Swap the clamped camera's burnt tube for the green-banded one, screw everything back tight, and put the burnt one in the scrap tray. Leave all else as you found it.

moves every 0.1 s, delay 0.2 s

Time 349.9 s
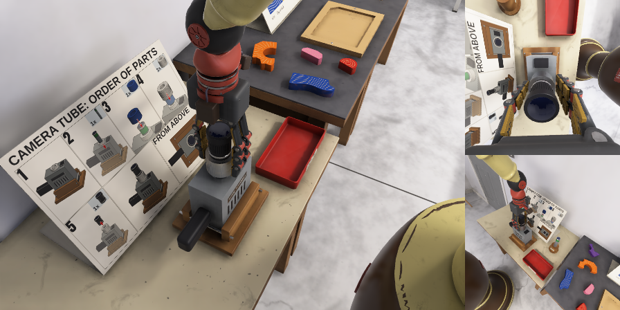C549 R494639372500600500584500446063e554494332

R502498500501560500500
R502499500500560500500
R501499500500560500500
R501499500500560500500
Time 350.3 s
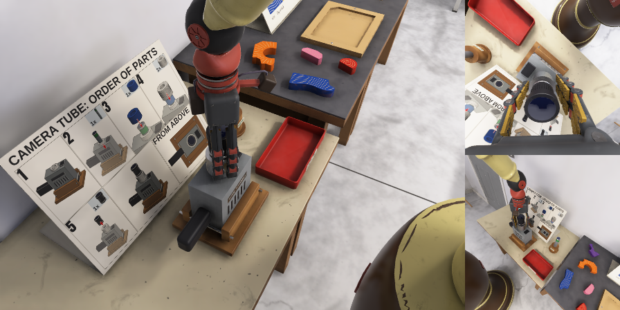C549 R494639372500600500501500400063e554494332

R501498500500560500500
R502498500500560500500
R502498500500561500484
R502498500500561500500
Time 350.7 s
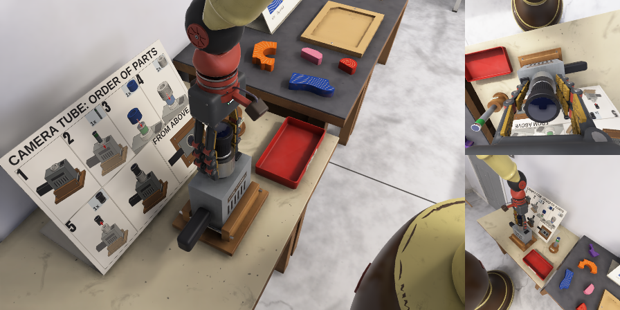C549 R493639372500600500431500428063e554494332

R501498500500556500500
R501499500500535500500
R502499500500513500500
hold
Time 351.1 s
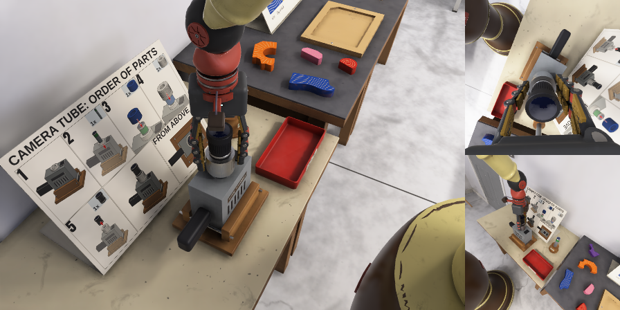C549 R493639372500600500400500502060e554494332

hold
hold
R502499500500500500500
R502499500500500500490
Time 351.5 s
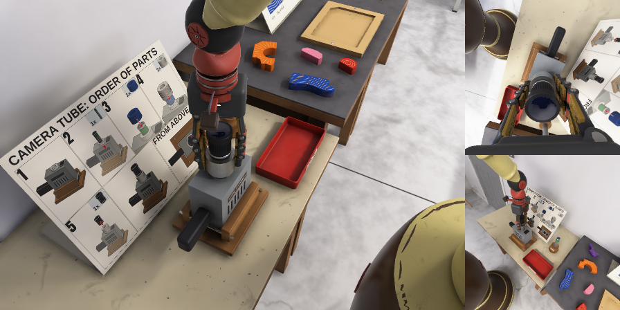C549 R493639372500600500400500507054e554494332

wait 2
R502495500
R502492500500496500500
R502492500500475500500
R502491500500453500500
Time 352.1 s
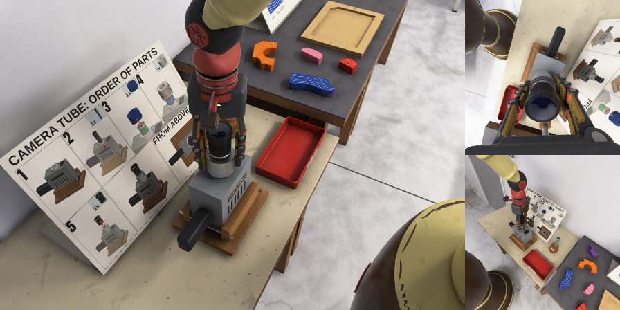C549 R493639372500600500400500507054e554494332

R502491500500442500500
R502492500500439500500
R502492500500439500500
R502492500499439500500
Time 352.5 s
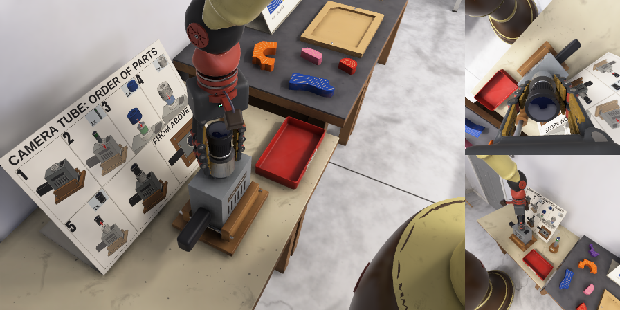C549 R493639372500600500417500444054e554494332

R502492500499439500500
R502492500499439500500
R502492500499439500500
R502492500499439500500
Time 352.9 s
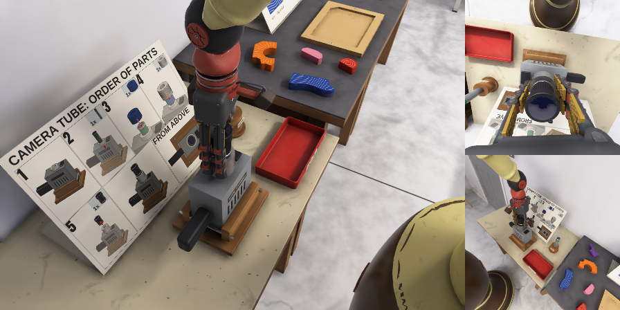C549 R493639372500600500480500402054e554494332

R502492500499439500500
R502492500499439500500
R502492500499439500500
R502492500499439500500
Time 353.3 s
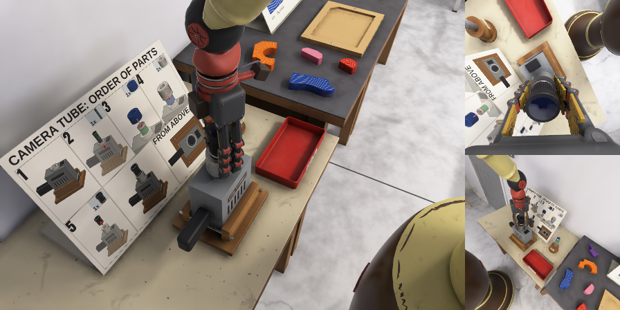C549 R493639372500600500571501430054e555494332

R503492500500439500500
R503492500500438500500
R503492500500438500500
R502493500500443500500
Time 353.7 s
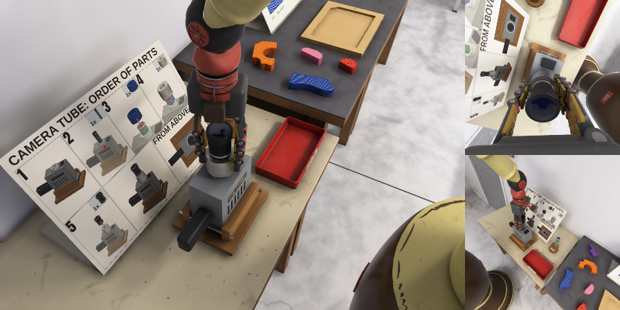C549 R493639372499600500599501511054e555493332

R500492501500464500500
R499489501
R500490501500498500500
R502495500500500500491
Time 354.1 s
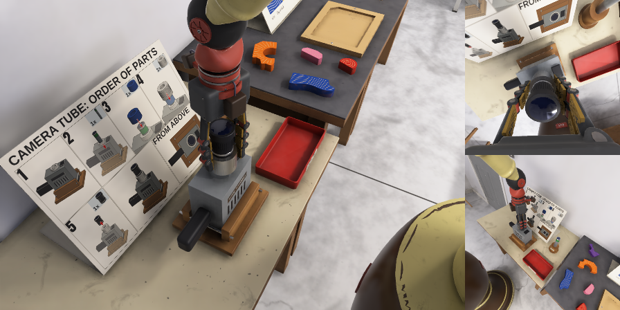C549 R494637372500600500573500568055e555493331

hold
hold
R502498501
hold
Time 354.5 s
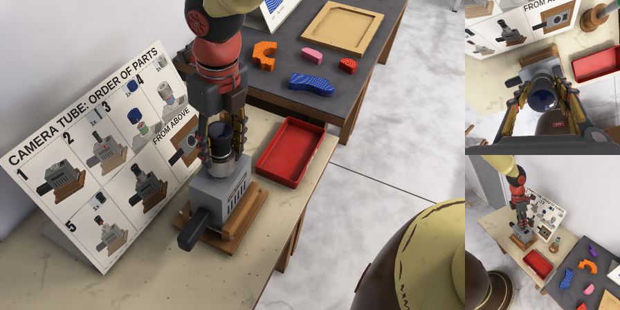C549 R493635372499600500572500570055e556492331

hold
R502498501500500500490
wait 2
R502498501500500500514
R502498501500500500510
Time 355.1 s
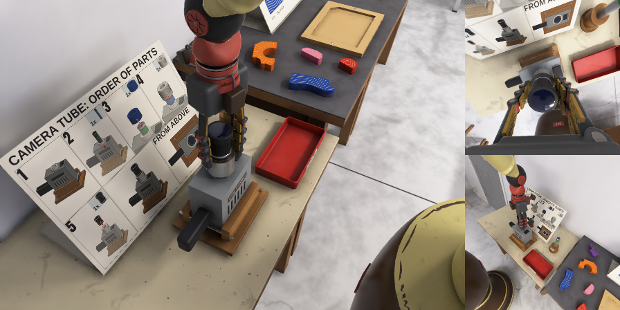C549 R493635372500600500572500570054e556492331

hold
hold
hold
hold
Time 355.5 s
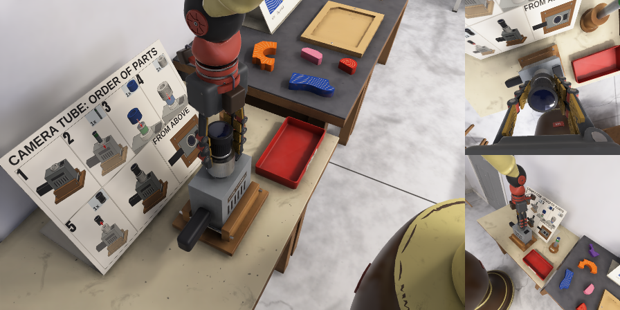C549 R493635372500600500572500570056e556492331

hold
hold
R501504500
R502512500
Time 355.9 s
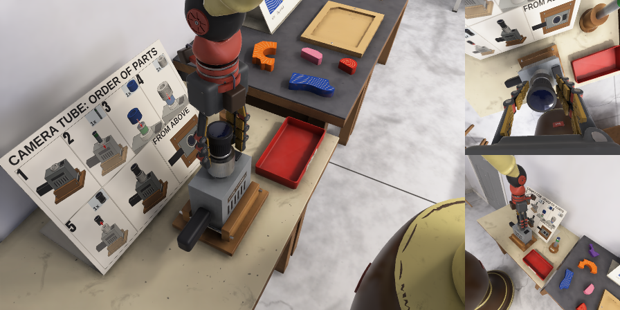C549 R494634372500600500572500570064e556492331

R502514500500513500500
R501507500500535500500
R501500500500550500500
R502498500501555500500
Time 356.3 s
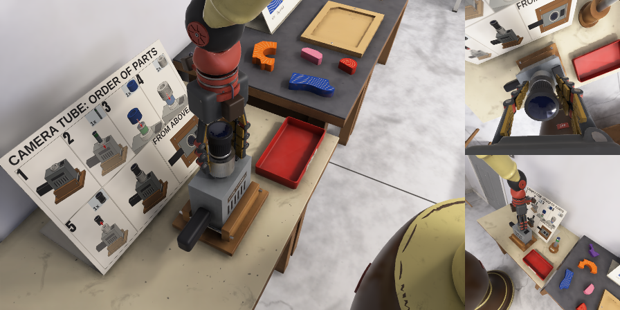C549 R493639372500600500586500552064e554494332

R502498500501556500500
R501499500500556500500
R501499500500556500500
R502499500500556500500
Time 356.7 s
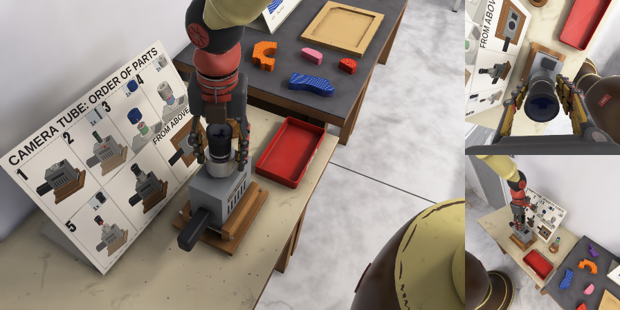C549 R493639372500600500599500483064e554494332

R502498500501556500500
R502498500500557500500
R501498500500556500500
R501498501500556500500
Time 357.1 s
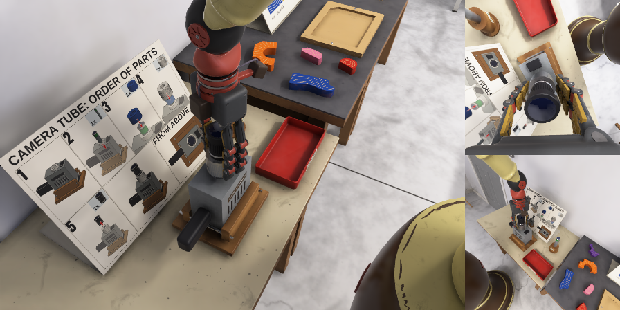C549 R494639372500600500545500411064e554494332

R501499501500556500500
R502499500500556500500
R502498500500556500500
R501498500500556500500
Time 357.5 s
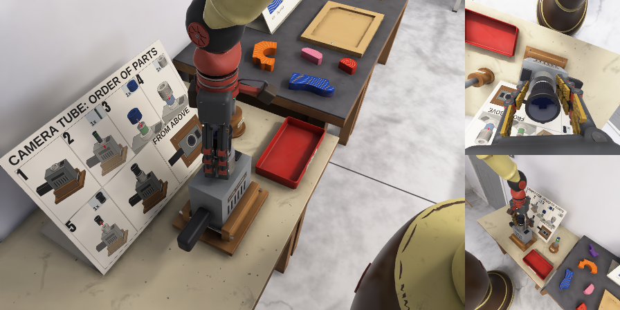C549 R493639372500600500465500406064e554494332

R501498500500544500500
R502499500500522500500
hold
R502498500500500500500
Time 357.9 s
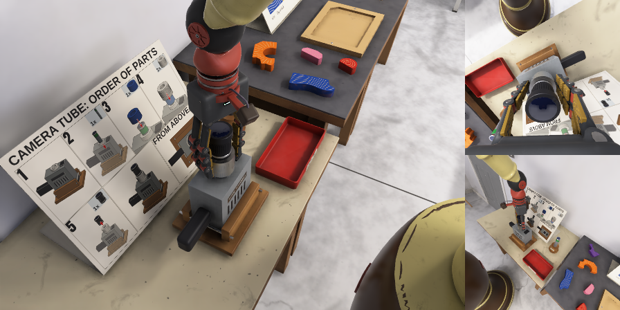C549 R493639372499600500418500443064e554494332

R501498500500500500481
hold
hold
hold
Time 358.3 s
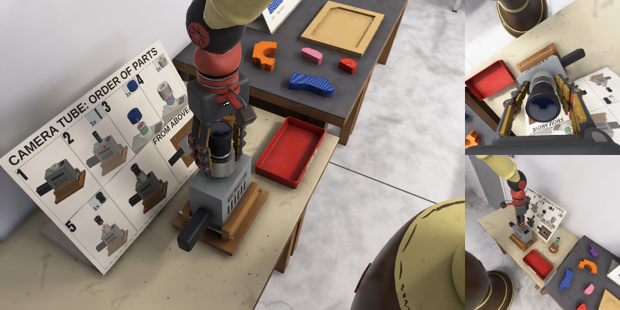C549 R493639372500600500418500443064e554494332

hold
hold
hold
hold
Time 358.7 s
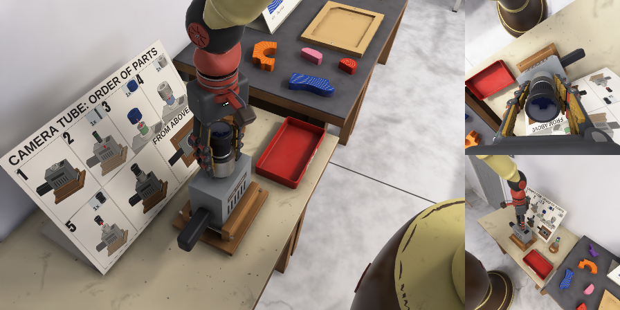C549 R493639372500600500418500443054e554494332

hold
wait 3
R502495500
R502492500500496500500
R502492500500477500500
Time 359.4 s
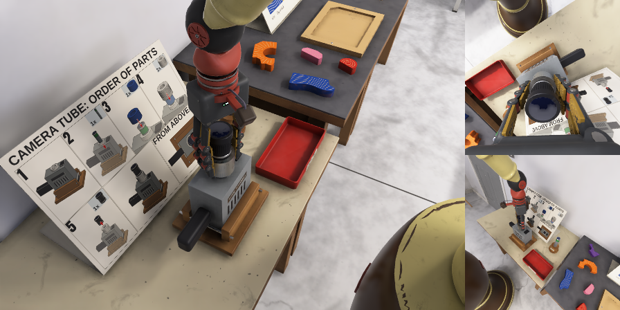C549 R493639372500600500418500443054e554494332

R502491500500456500500
R502493500500444500500
R501497500500444500500
R500498501499444500500
